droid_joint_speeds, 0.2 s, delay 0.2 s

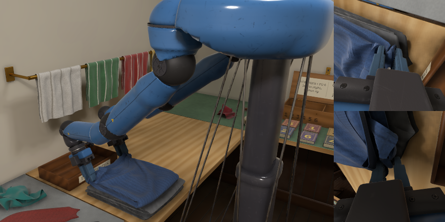R joints -10 42 34 4 -104 -82, 539 -118 64, -47 -1 -88, 88 3 -47, 20. L joints -11 41 37 6 -105 103, 533 108 63, -47 -1 -88, 88 3 -47, 20. Torso joints 751. Base. Camera -336 912 769, 50 -80 -33, -84 -54 2

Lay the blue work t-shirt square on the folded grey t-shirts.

[0.00, 0.04, -0.02, 0.00, -0.02, 0.00, 0.78, 0.01, -0.03, 0.13, 0.00, -0.06, 0.00, 0.78, 0.000, 0.000, 0.000, 0.00]
